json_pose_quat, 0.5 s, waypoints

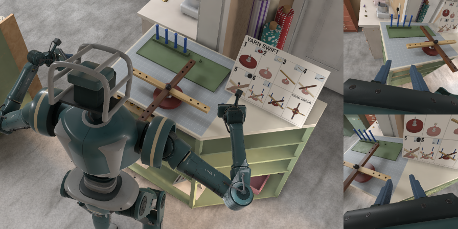R 422 -393 219, 74 20 -64, 27 -96 1, 42. L 449 326 224, 64 -52 -56, -64 -77 -1, 46. Base. Camera -646 -476 1598, 56 18 -81, 31 -95 1
{"right": {"position": [0.422, -0.393, 0.219], "rotation": [0.055, -0.897, -0.126, -0.420], "gripper": 0.042}, "left": {"position": [0.449, 0.326, 0.224], "rotation": [0.153, 0.831, -0.301, 0.441], "gripper": 0.046}, "base": [0.000, 0.000, 0.000]}

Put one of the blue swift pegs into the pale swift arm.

{"right": {"position": [0.422, -0.394, 0.218], "rotation": [0.053, -0.897, -0.124, -0.421]}, "left": {"position": [0.449, 0.325, 0.224], "rotation": [0.153, 0.831, -0.301, 0.442]}, "base": [0.050, 0.063, -0.282]}
